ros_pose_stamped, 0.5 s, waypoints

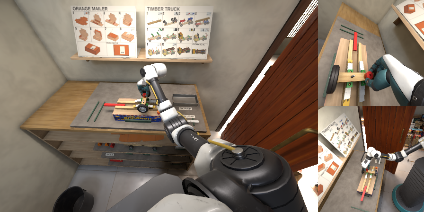R 614 -284 187, 0 -2 -100, 90 43 -1, 9, tips 16 29 124, 16 63 125, 7 44 64, -9 40 57, -21 40 52. Base. Head -33 46. Camera 60 -48 689, 59 -37 -72, -54 -84 0
pose: {position: {x: 0.6144, y: -0.2840, z: 0.1872}, orientation: {x: 0.533, y: 0.846, z: -0.007, w: 0.003}}
gripper: {position: 0.0090}
thumb: {thumb_x: 0.0157, thumb_y: 0.0295, thumb_z: 0.1238}
index: {index_x: 0.0159, index_y: 0.0634, index_z: 0.1250}
middle: {middle_x: 0.0066, middle_y: 0.0437, middle_z: 0.0643}
ring: {ring_x: -0.0094, ring_y: 0.0405, ring_z: 0.0575}
little: {little_x: -0.0212, little_y: 0.0400, little_z: 0.0521}
base: {forward: 0.0000, left: 0.0000, turn_left: 0.000}
head: {pan: -0.567, tilt: 0.800}

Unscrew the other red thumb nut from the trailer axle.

pose: {position: {x: 0.6143, y: -0.2825, z: 0.1877}, orientation: {x: 0.198, y: 0.980, z: 0.000, w: 0.001}}
gripper: {position: 0.0000}
thumb: {thumb_x: 0.0147, thumb_y: 0.0410, thumb_z: 0.1208}
index: {index_x: 0.0174, index_y: 0.0520, index_z: 0.1219}
middle: {middle_x: 0.0066, middle_y: 0.0447, middle_z: 0.0625}
ring: {ring_x: -0.0100, ring_y: 0.0431, ring_z: 0.0558}
little: {little_x: -0.0213, little_y: 0.0414, little_z: 0.0508}
base: {forward: 0.0000, left: 0.0002, turn_left: 0.000}
